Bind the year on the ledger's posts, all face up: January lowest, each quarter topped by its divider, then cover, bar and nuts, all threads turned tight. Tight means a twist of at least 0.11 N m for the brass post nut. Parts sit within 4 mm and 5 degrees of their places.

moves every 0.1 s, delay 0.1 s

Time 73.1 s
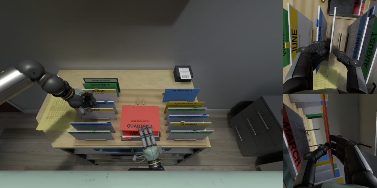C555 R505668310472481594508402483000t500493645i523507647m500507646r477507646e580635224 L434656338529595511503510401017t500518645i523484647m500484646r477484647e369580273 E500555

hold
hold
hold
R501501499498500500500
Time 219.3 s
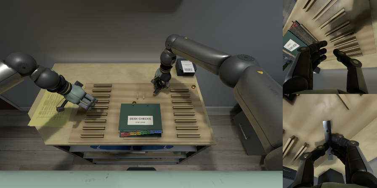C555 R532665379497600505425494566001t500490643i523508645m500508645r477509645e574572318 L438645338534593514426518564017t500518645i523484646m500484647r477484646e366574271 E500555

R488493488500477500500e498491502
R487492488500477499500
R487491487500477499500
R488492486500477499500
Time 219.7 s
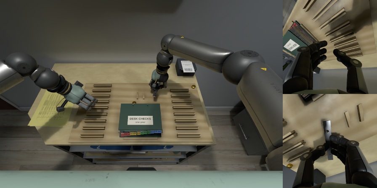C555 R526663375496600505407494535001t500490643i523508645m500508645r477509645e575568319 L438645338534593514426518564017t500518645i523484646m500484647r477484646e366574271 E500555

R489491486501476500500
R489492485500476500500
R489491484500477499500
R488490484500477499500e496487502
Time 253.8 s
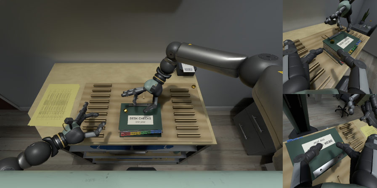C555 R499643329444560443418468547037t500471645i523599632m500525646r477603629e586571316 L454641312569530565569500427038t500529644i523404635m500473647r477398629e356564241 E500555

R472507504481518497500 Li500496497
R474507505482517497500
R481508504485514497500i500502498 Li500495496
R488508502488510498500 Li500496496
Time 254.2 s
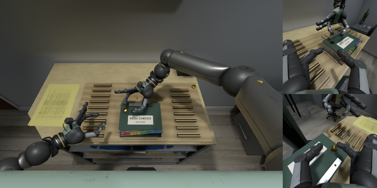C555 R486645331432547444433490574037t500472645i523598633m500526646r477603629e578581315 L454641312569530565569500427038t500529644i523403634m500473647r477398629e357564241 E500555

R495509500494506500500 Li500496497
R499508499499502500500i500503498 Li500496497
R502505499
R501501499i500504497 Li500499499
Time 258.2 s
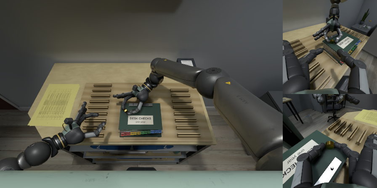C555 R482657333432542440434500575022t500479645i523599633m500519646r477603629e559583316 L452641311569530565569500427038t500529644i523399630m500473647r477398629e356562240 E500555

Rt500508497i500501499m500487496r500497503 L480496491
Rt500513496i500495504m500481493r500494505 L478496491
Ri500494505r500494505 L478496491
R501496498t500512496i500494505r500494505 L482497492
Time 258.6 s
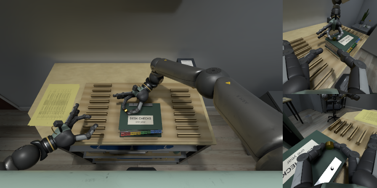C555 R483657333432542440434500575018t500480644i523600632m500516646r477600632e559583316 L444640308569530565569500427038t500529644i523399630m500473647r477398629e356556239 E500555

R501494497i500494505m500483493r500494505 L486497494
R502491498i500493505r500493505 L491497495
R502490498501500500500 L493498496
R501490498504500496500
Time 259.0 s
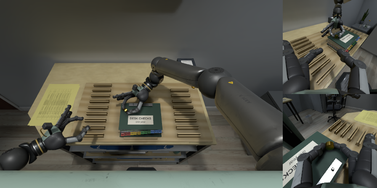C555 R483655333432542440434500575018t500481644i523592638m500516646r477592638e561582316 L438638306569530565569500427038t500529644i523399630m500473647r477398629e356550237 E500555

R501491497508499491500i500497502r500496502
R501492497512498487500
R501493497515498484500i500497502r500496502e516485504
R500494497516499483500i500499501r500495503
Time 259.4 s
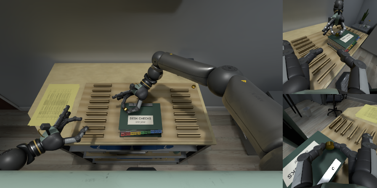C555 R483652332439557444433500574018t500481644i523588641m500516646r477587641e569580317 L436638306569530565569500427038t500529644i523399630m500473647r477398629e355550237 E500555

R500494497517499483500
R500495497517499483500i500501499r500496502
R499496497517498482500e487475507
R499498496517498483500e482471508
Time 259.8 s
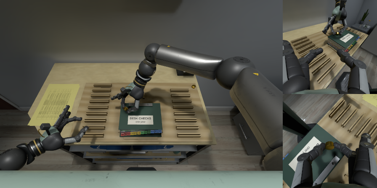C555 R483651332459582461431499573018t500481644i523587641m500516646r477582644e572573319 L436638306569530565569500427038t500529644i523399630m500473647r477398629e355550237 E500555

R499498496517498483500i500504498r500498500e475467508
R500499495517498483500e469465506
R500499495517499483500r500498501e462464503
R499500495517499483500e455468499
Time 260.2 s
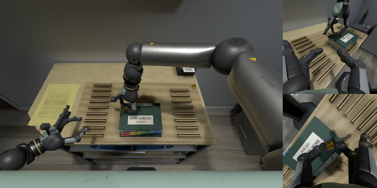C555 R483651331483597483429500570018t500481644i523587642m500516646r477579644e562559322 L437638306569530565569500427038t500529644i523399630m500473647r477398629e356550237 E500555

R499501495517498483500e450473495 Le499501500
R500502495517498484500e449481491
R500502495517498484500i500499500
R500503496515499487500
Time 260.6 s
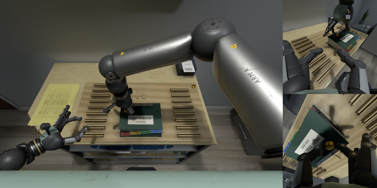C555 R483652330509599509427500569018t500481644i523589640m500516646r477578645e542547320 L437638306569530566569500427038t500529644i523399630m500473647r477398629e356550237 E500555

R501502497512499490500i500498501
R501504498506499494500i500495503 L501499499
R501506499502500498500
R502504499
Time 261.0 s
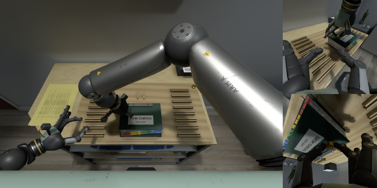C555 R484654330524594526426500567018t500481644i523586642m500516646r477578645e528548316 L437639306569530566569500427038t500529644i523399630m500473647r477398629e356550238 E500555

hold
R501500498
hold
hold
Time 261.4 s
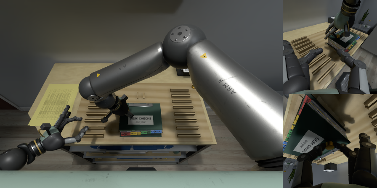C555 R484655330524593526426500568018t500481644i523582644m500516646r477578645e527549316 L437639306569530565569500427038t500529644i523399630m500473647r477398629e356550237 E500555

hold
R501500499
R501502499
R501503499
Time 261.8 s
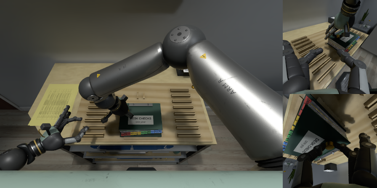C555 R483655330524593526426500568018t500481644i523582644m500516646r477578645e527549316 L437639306569530566569500427038t500529644i523399630m500473647r477398629e356550237 E500555

R501503500
R501503500
R501503499
R501499499
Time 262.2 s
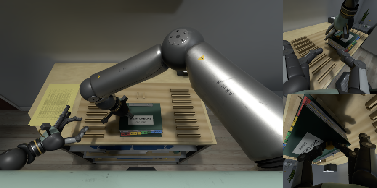C555 R483657330524593526426500568017t500481644i523582644m500516646r477578645e527550316 L437639306569530566569500427038t500529644i523399630m500473647r477398629e356550237 E500555

hold
hold
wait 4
Rt500505498m500492497
Rt500499500m500500501
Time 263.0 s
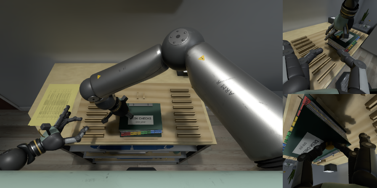C555 R483657330524593526426500568018t500481644i523582644m500516646r477578645e527550316 L437639306569530566569500427038t500529644i523399630m500473647r477398629e356550237 E500555

Rm500501500
Rt500499500
Rt500499500m500500499
Rt500498500m500501499
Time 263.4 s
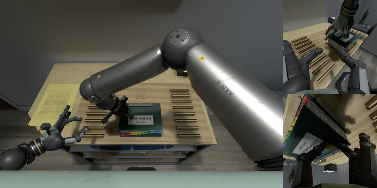C555 R483657330524593526426500568021t500479644i523582644m500519646r477578645e527550316 L437639306569530566569500427038t500529644i523399630m500473647r477398629e356550237 E500555

Rt500494500i500503499m500505500r500503499
Rt500491500i500511493m500508500r500514492
Rt500490501i500514490r500517490
Rt500492501r500516489
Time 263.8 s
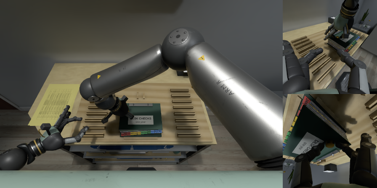C555 R483657330524593526426500568033t500474644i523589640m500524646r477586641e527550316 L437639306569530566569500427038t500529644i523399630m500473647r477398629e356550237 E500555

Rt500494501i500510492r500512491
Ri500507494m500500501r500508494
Ri500505496r500505496
Rt500498500
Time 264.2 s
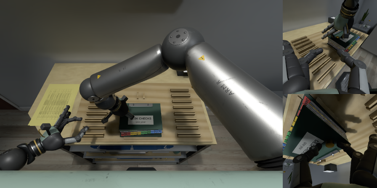C555 R483657330524593526426500568041t500468645i523600631m500527647r477601630e527550316 L437639306569530566569500427038t500529644i523399630m500473647r477398629e356550237 E500555

R501499499499499502500t500499500
R502497499496499504500t500500501r500501499
R503495500492499507500t500503500
R503494501489499510500m500495498r500501499
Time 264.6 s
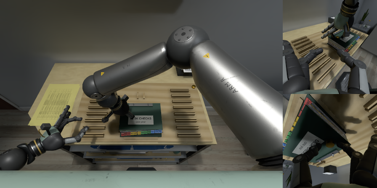C555 R484656330520595522426500567041t500467645i523602629m500526647r477601630e530550317 L437639306569530566569500427038t500529644i523399630m500473647r477398629e356550238 E500555

R503494501487498511500t500509498i500495504m500487496r500499501
R503495501487498511500t500503500i500501500m500501500r500502498
R502496501490499509500
R501497500494499506500
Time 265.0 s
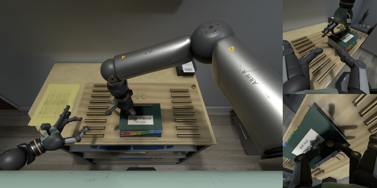C555 R484654330504600505424500565030t500473645i523601631m500521645r477601631e545549321 L437639306569530565569500427038t500529644i523399630m500473647r477398629e355550237 E500555

R501499500497500503500
R501499499498500502500
Rr500503497
R501499499500500500500
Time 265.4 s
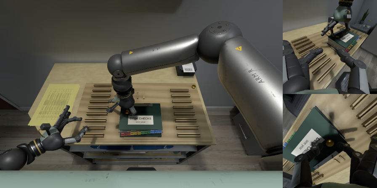C555 R484654330500600500424500565036t500472645i523602629m500526646r477601631e550550322 L436639306569530566569500427038t500529644i523399630m500473647r477398629e356550237 E500555

hold
hold
R501501499
R500502498
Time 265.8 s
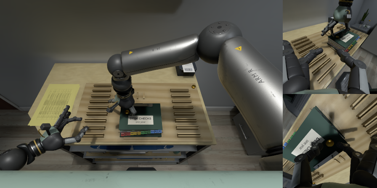C555 R484654330500600500424500565036t500472645i523602629m500526646r477601631e550550322 L437639306569530566569500427038t500529644i523399630m500473647r477398629e356550237 E500555

R500503498
R501504499
R501504499
R501503499
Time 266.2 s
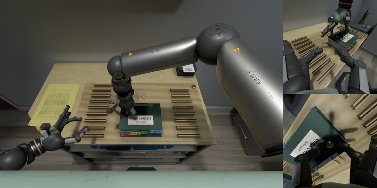C555 R483656330500600500424500565036t500472645i523602629m500526646r477601631e549552322 L437639306569530566569500427038t500529644i523399630m500473647r477398629e356550237 E500555

R501503499
R502503499
R502503499
R501499499
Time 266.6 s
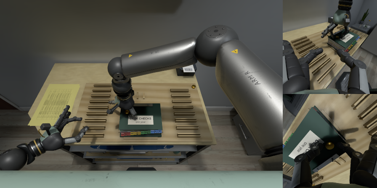C555 R484657330500600500424500565036t500472645i523602629m500526646r477601631e549553322 L437639306569530566569500427038t500529644i523399630m500473647r477398629e356550238 E500555

hold
hold
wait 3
Rt500502500m500498500r500502498
Rt500505500m500495500
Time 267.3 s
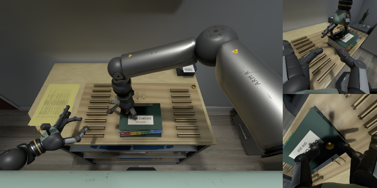C555 R483657330500600500424500565036t500472645i523602629m500526646r477601631e549552322 L437639306569530566569500427038t500529644i523399630m500473647r477398629e356550237 E500555

Rt500509500m500492500
Rt500505500m500495500
Rt500505500m500495500
Rt500501500m500499500
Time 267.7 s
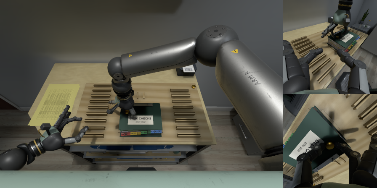C555 R483657330500600500424500565024t500478645i523602629m500520647r477600632e549552322 L437639306569530566569500427038t500529644i523399630m500473647r477398629e356550237 E500555

Rt500506498i500498502m500492497r500501499
Rt500510496i500495504m500485494r500498501
Rt500513495i500494505m500481492r500495504
Ri500494505m500482493r500494504
Ri500494505r500496503
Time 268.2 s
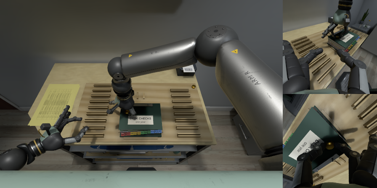C555 R483657330500600500424500565019t500480644i523598632m500517646r477595635e549553322 L437639306569530565569500427038t500529644i523399630m500473647r477398629e356550237 E500555

Ri500493505r500498502
Ri500493504
Ri500493504r500499500
Ri500493504
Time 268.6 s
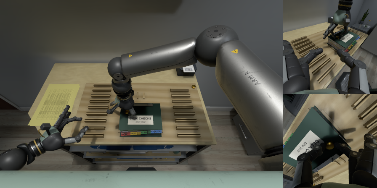C555 R483657330500600500424500565019t500480644i523590638m500517646r477589640e549553322 L437639306569530566569500427038t500529644i523399630m500473647r477398629e356550237 E500555

R501497499i500493504r500497502
R501494499i500493504r500495503
R501490499i500493503
R501487499
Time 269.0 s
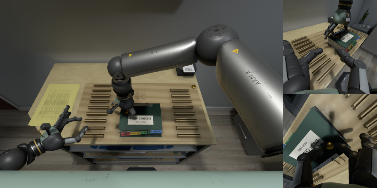C555 R483656330500600500424500565019t500480644i523582643m500517646r477587641e549552322 L437639306569530565569500427038t500529644i523399630m500473647r477398629e356550237 E500555

R503484502
R507483506
R514487514
R518492520t500512496r500498501
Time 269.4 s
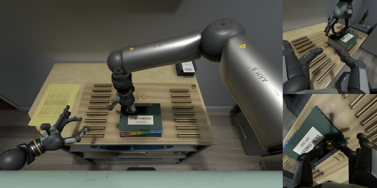C555 R485650332500600500424500565019t500480644i523577645m500517646r477584643e552548322 L437639306569530566569500427038t500529644i523399630m500473647r477398629e356550237 E500555

R517497519500499500500
R512501514
R507504507
R503505501
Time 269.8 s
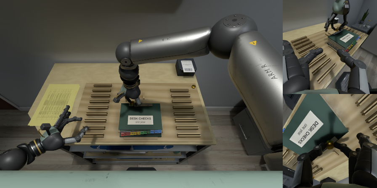C555 R491648340500600500423500564019t500480644i523577645m500517646r477582644e556547322 L436639306569530565569500427038t500529644i523399630m500473647r477398629e355550237 E500555

R501503498501500500500
hold
hold
hold
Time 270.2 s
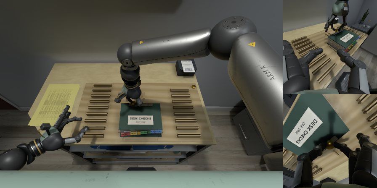C555 R492650340500600500423500564019t500480644i523577645m500517646r477582644e557548322 L436639306569530566569500427038t500529644i523399630m500473647r477398629e356550237 E500555

R501500500
R501501501
R501502501
R501502501
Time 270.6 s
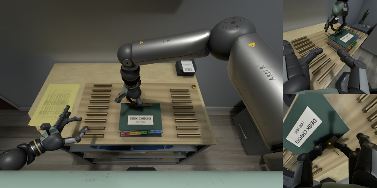C555 R492651341500600500423500564019t500480644i523577645m500517646r477582644e556548322 L436639306569530565569500427038t500529644i523399630m500473647r477398629e356550237 E500555

R501502501
R501502501
R501503501
R500503501
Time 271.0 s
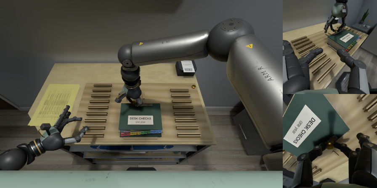C555 R492652342500600500423500564019t500480644i523577645m500517646r477582644e556549322 L436639306569530566569500427038t500529644i523399630m500473647r477398629e356550237 E500555

R500503501
R501503500
R501502500
R501502500
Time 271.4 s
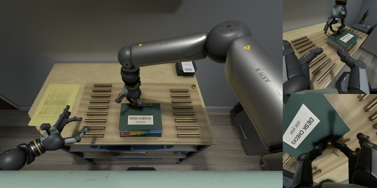C555 R491654342500600500423500564019t500480645i523577645m500517646r477582644e555550323 L436639306569530566569500427038t500529644i523399630m500473647r477398629e356550238 E500555

R501499499
hold
hold
hold
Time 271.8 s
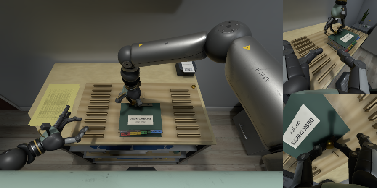C555 R491654342500600500423500564019t500480645i523577645m500517646r477582644e555550322 L436639306569530565569500427038t500529644i523399630m500473647r477398629e356550237 E500555

hold
R501500499500510500500t500514495m500480492r500499500
R502500499500520500500
R502500499500529500500r500499500
R502500499500534500500r500497501
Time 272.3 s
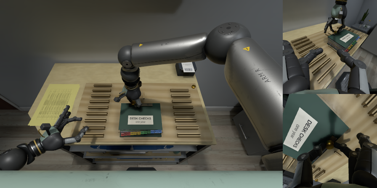C555 R491654342500600501434500575019t500480644i523577645m500517646r477581644e556552322 L436639306569530566569500427038t500529644i523399630m500473647r477398629e356550237 E500555

R502500499500537500500e501508499
R502500499500535500500
R502499499500522500500
R502497499
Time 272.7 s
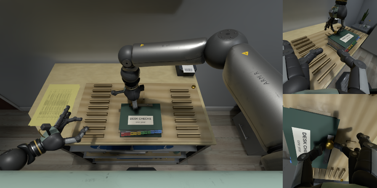C555 R492654342500600501480500598019t500480644i523577645m500517646r477578645e557556322 L437639306569530566569500427038t500529644i523399630m500473647r477398629e356550238 E500555

hold
hold
R501499499500497501500t500510496m500484494
R501500500500492501500t500504499m500494498
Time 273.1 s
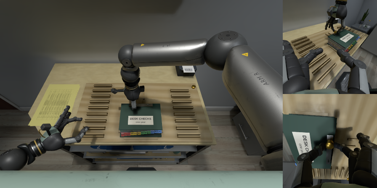C555 R492654342500600500487500599019t500480644i523577645m500517646r477578645e557557322 L437639306569530565569500427038t500529644i523399630m500473647r477398629e356550237 E500555

R501499500500482500500t500499500m500501500
R501499499500471500500
R501500499500458500500m500501500e494488501
R500500499500448500500t500499500
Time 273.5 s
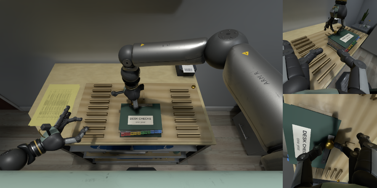C555 R492654342500600500461500592022t500478645i523577645m500519646r477578645e557555322 L436639306569530566569500427038t500529644i523399630m500473647r477398629e356550238 E500555

R500499498500442500500t500498500i500502499m500502500r500502499
R500498498501441500500e492483499
R501499498501442500500
R501499498500443500500i500507497r500507497e490482498
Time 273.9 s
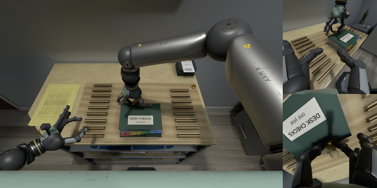C555 R491653342500600500405500533026t500477645i523578644m500520646r477579644e554547322 L436639306569530565569500427038t500529644i523399630m500473647r477398629e356550237 E500555

R501499498500443500500i500514493m500501500r500512493
R501499499501442500500i500516490r500514492
R501499498501442500500t500499500i500513491r500513491e487482496
R501499498500443500500i500510493m500501500r500510492
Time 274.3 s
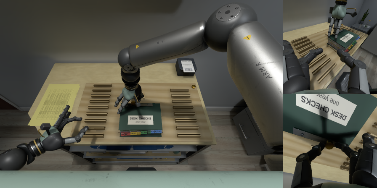C555 R491654342500600500415500448027t500477645i523591638m500522646r477590639e551540321 L436639306569530566569500427038t500529644i523399630m500473647r477398629e356550237 E500555

R501499499500443500500
R502499499501442500500i500503497r500504497
R502499499501442500500i500501499r500503498e491490496
R502499499500444500500e496499499
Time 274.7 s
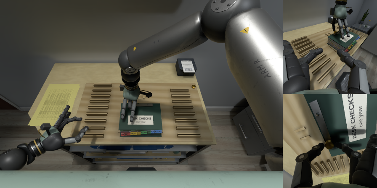C555 R492654342500600500485500401029t500476645i523600631m500522646r477600631e546532319 L436639306569530566569500427038t500529644i523399630m500473647r477398629e356550237 E500555

R501499499500445500500i500502499r500501499e498501500
R501499499501445500500e497498499
R502500499501444500500e498498499
R501499500501445500500i500501499e499501500
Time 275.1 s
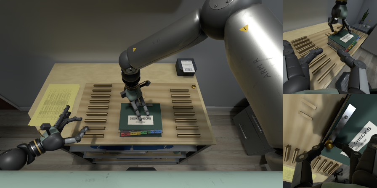C555 R492654341500600500563500423029t500476645i523602630m500522646r477602630e545531319 L437639306569530565569500427038t500529644i523399630m500473647r477398629e356550237 E500555

R501499500500462500500e501504501
R501499499500484500500
hold
R501499499
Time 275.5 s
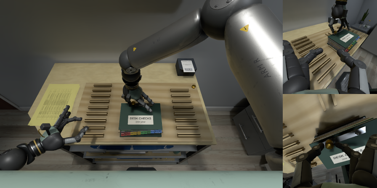C555 R492653342500600500595500468029t500476645i523601630m500522646r477602629e545531319 L437639306569530565569500427038t500529644i523399630m500473647r477398629e356550237 E500555

Rt500501500i500501499
R501499499500507500500t500504500m500497500e505509503
R501499499500517500500t500505500m500496500e510515505
R502500499500532500500t500505500m500496500
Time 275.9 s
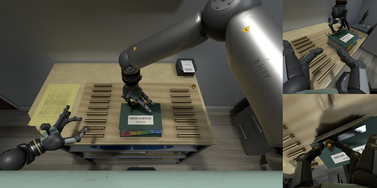C555 R492653342500600500592500461026t500478645i523601631m500521646r477602629e546533319 L437639306569530566569500427038t500529644i523399630m500473647r477398629e356550237 E500555

R501500499500548500500t500500499m500496500
R501500499500556500500t500502499m500498499
R501499498500558501500t500509497i500500499m500489496r500497503
R501499498500559501500t500515495i500497503m500480492r500494505
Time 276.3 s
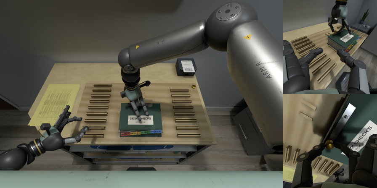C555 R492654342500600500544500410022t500479645i523601631m500518646r477602629e551540321 L437639306569530565569500427038t500529644i523399630m500473647r477398629e356550237 E500555

R501499499499558500500t500518493i500494505m500477490r500494505e505516502
R501499499499558500500i500494505r500494505e502512501
R501499499500558500500t500518493i500494505m500477490r500494505
R501499499500559500500i500495504r500493505e502514501
